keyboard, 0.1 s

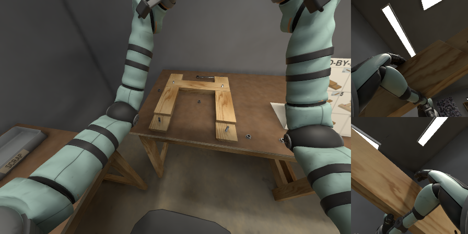R 101 -61 346, -100 -2 6, 3 -97 24, 81, tips 13 -28 92, 18 106 93, 3 106 94. L 75 -61 349, 88 -8 -46, -4 97 -25, 81, tips 13 3 104, 17 -94 101, 3 -93 103. Base. Camera 461, -3 74 67, 100 4 0

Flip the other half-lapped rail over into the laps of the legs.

R> a2 L> x11
